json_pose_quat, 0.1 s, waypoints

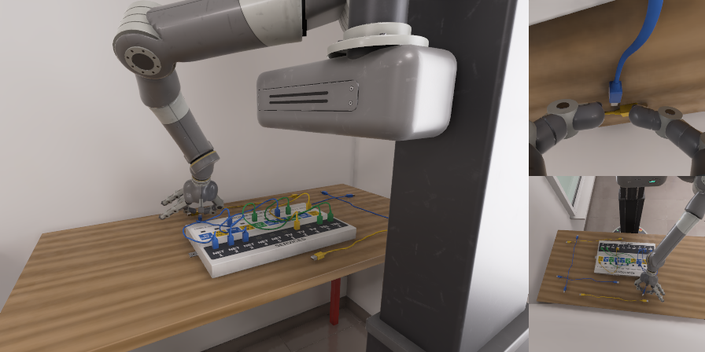R 725 83 31, 56 -12 -82, 35 93 11, 22, tips 0 -24 158, 30 125 157, 0 22 160, -30 125 157. Base. Camera -263 405 404, 83 -50 -23, -52 -85 -1
{"arm": {"position": [0.725, 0.083, 0.031], "rotation": [0.300, 0.185, 0.936, -0.002], "gripper": 0.022, "thumb": [0.000, -0.024, 0.158], "index": [0.030, 0.125, 0.157], "middle": [0.000, 0.022, 0.160], "ring": [-0.030, 0.125, 0.157]}, "base": [0.000, 0.000, 0.000]}

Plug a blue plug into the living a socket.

{"arm": {"position": [0.725, 0.083, 0.027], "rotation": [0.301, 0.164, 0.939, 0.006], "thumb": [0.000, -0.023, 0.157], "index": [0.030, 0.124, 0.157], "middle": [0.000, 0.023, 0.160]}}
